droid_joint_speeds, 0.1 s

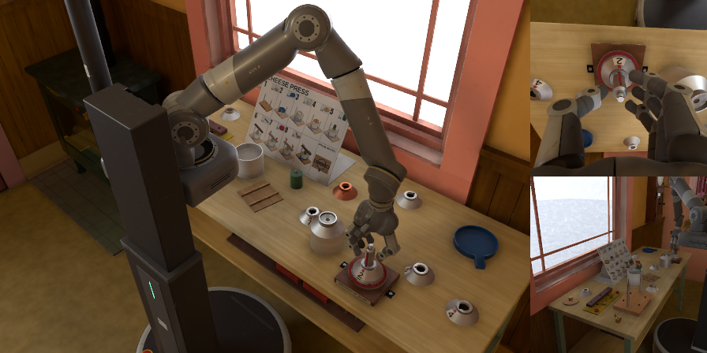R joints 39 50 -29 108 -127 -41 6, 298 -447 142, 0 4 -100, 2 100 4, 41, tips 0 -31 176, 30 25 177, 0 33 179, -30 24 177. Torso joints 885. Base. Camera -563 -915 1219, 54 55 -64, 68 -73 -5

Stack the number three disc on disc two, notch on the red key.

[-0.39, -0.27, -0.18, -0.14, -0.26, -0.47, 0.25, 0.59, 0.000, -0.033, 0.000, 0.000, 0.041, 0.001, 0.000, 0.017, 0.000, 0.000, 0.042, 0.000, -0.001, 0.000, 0.000, 0.00]
